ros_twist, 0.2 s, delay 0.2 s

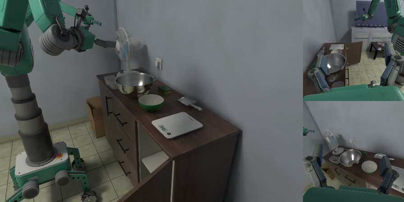R 376 -467 1218, 80 59 -7, 52 -75 -40, 116. L 484 178 1220, -9 -99 -7, -97 7 24, 116. Base. Camera 159 -1273 1333, 43 79 -44, 88 -48 0

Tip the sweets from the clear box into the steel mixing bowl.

right_twist: {linear: {x: 0.002, y: -0.003, z: -0.002}, angular: {x: 0.00, y: 0.00, z: 0.00}}
right_gripper: {position: 0.116}
left_twist: {linear: {x: 0.002, y: -0.003, z: 0.000}, angular: {x: 0.00, y: 0.00, z: 0.00}}
left_gripper: {position: 0.116}
cmd_vel: {linear: {x: 0.000, y: -0.004}, angular: {z: 0.00}}
